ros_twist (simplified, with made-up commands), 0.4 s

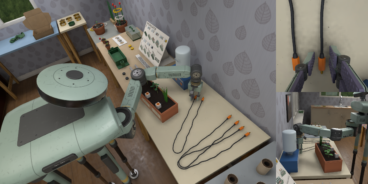R 764 102 22, 0 0 -100, -58 81 0, 28. Base. Camera 239 -561 1001, 14 69 -71, 90 -39 -20

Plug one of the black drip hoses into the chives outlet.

twist: {linear: {x: 0.000, y: 0.000, z: -0.007}, angular: {x: 0.00, y: 0.00, z: 0.00}}
gripper: {position: 0.000}
cmd_vel: {linear: {x: 0.000, y: 0.000}, angular: {z: 0.000}}
